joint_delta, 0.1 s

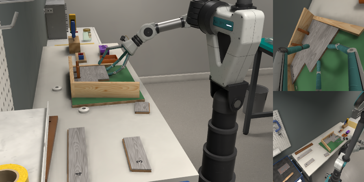R joints 102 137 -116 118 -97 28 -12, 328 -590 44, 75 -13 -64, -63 11 -77, 72, tips 0 -43 199, 36 22 199, -37 22 199. Torso joints 416. Base. Camera 782 961 614, -35 -85 -40, -93 37 1

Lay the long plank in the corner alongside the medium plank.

R478514506509531487472501t500500500i501499500m500499500 B500500500
